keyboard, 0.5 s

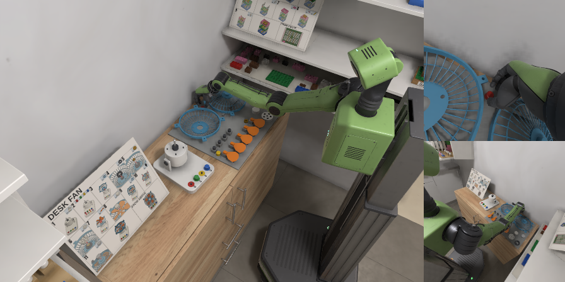R -39 1200 1331, 0 100 0, -77 0 64, 27, tips 15 26 124, 23 68 125, 6 68 125, -10 40 66. Base. Camera 2041, 1 74 67, 100 -1 0

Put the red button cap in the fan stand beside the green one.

> f14
